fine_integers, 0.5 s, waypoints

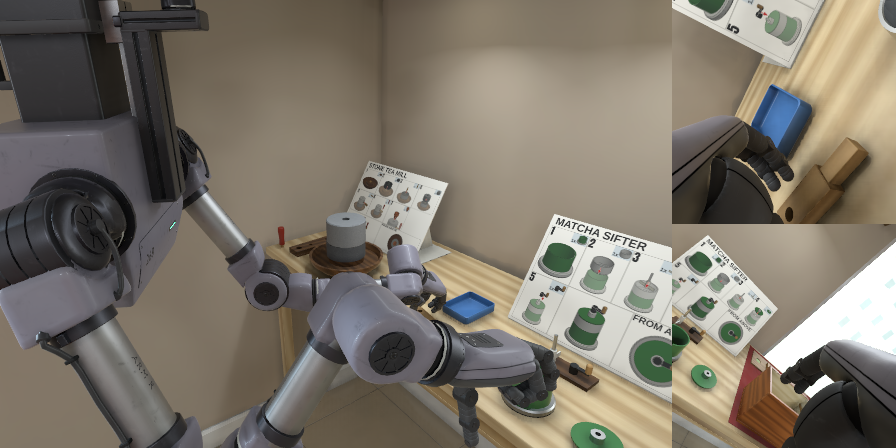R 544 -280 288, 39 -4 -92, 87 35 36, 96, tips 15 -11 123, 26 104 125, 5 104 125, -11 40 66, -27 38 60. L 611 330 35, -13 36 -92, -95 -32 1, 41, tips 15 -19 124, 23 -75 125, 5 -75 125, -11 -40 66, -27 -37 59. Base. Camera 322 -682 688, 6 93 -36, 100 -7 -3
54366,-27970,28765,15886,22737,2795,9600,1471,-1066,12348,2572,10352,12510,500,10414,12488,-1134,4037,6578,-2709,3784,5983,61137,32982,3533,-23383,16777,4727,4101,1528,-1926,12415,2304,-7533,12545,500,-7520,12511,-1130,-4014,6632,-2702,-3748,5948,0,0,0

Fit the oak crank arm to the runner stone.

54381,-27977,28776,15882,22734,2803,9600,1481,-1071,12354,2539,10432,12507,500,10428,12487,-1140,4035,6586,-2714,3782,5991,61149,32968,2001,-23377,16781,4691,2599,1534,-2578,12419,2158,-6550,12544,500,-6533,12511,-1133,-3940,6636,-2703,-3748,5985,-6,18,3
